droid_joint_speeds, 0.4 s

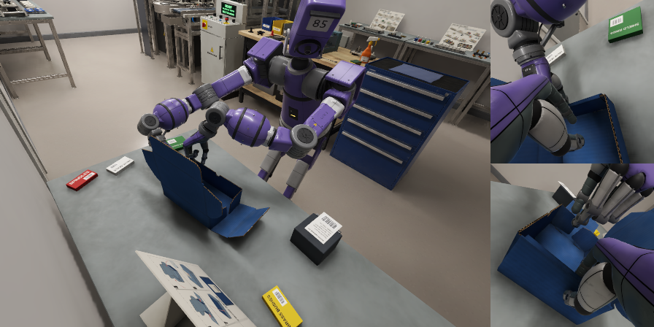R joints 91 21 -43 34 96 -83 -97, 633 -149 57, 12 22 -97, -6 98 21, 0, tips 16 41 122, 16 60 124, 7 45 62, -10 43 56. L joints 99 7 -67 77 61 -77 -5, 564 -90 133, 6 22 -97, -42 89 17, 9, tips 15 -29 124, 16 -64 125, 6 -44 74, -10 -40 66. Torso joints 412. Base. Camera 1041 478 739, -63 -45 -63, -65 76 10

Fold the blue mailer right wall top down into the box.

[0.00, 0.00, 0.00, 0.00, 0.00, 0.00, 0.00, 1.00, -0.001, -0.002, 0.002, 0.000, 0.000, 0.000, 0.000, 0.000, 0.000, 0.000, 0.000, 0.000, 0.06, -0.33, -0.05, -0.41, 0.21, 0.05, -0.78, 0.90, 0.000, 0.000, 0.000, 0.000, 0.000, 0.000, 0.000, 0.000, 0.000, 0.000, 0.000, 0.000, 0.000, 0.000, 0.000, 0.000]
